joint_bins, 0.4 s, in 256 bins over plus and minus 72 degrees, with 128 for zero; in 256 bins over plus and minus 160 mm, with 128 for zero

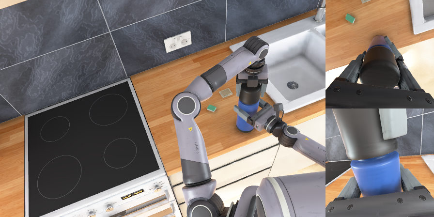R joints 70 -9 -81 66 -11 -10 -102, 525 268 146, 46 89 1, 89 -46 1, 76. L joints 126 32 -113 68 -61 98 48, 517 252 228, 1 -1 -100, 27 -96 1, 74. Torso joints 366. Camera -154 147 1014, 49 38 -78, 43 -89 -16

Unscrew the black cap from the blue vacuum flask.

125 126 130 131 125 116 127 179 132 127 120 128 134 124 211 174 128
